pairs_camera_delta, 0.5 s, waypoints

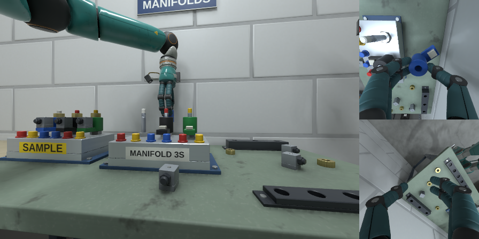R 432 -90 238, -1 100 1, -71 0 -70, 45, tips 0 -32 145, 12 30 146, -12 30 146. L -38 -28 418, 1 100 1, 15 -1 99, 29, tips 0 23 145, 12 -23 147, -12 -23 146. Base. Head 6 0. Camera 105, 0 -100 0

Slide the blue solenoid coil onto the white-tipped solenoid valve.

R: position x=+0 y=+0 z=+0 grip=+1 thumb thumb_x=+0 thumb_y=+0 thumb_z=+0 index index_x=+0 index_y=+0 index_z=+0 middle middle_x=+0 middle_y=+1 middle_z=+0 | L: position x=-18 y=-28 z=-25 rotation rx=+0.5 ry=+63.4 rz=+0.5 grip=-14 thumb thumb_x=+0 thumb_y=-18 thumb_z=-6 index index_x=+0 index_y=+13 index_z=-4 middle middle_x=+0 middle_y=+13 middle_z=-4 | base forward=+0 left=+0 turn_left=+0.0 | head pan=+0.0 tilt=-0.1
